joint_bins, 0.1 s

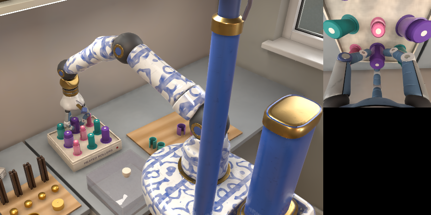R joints -4 62 9 65 -12 53 -42, 656 85 860, 3 -1 -100, 55 84 0, 33, tips 0 -24 146, 21 12 146, -22 13 146. Torso joints 587. Base. Camera -419 674 1750, 58 -59 -56, -70 -71 2

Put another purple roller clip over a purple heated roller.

128 128 128 128 128 128 128 66 128 127 128 129 128 128 127 129 128 128 128 128 128
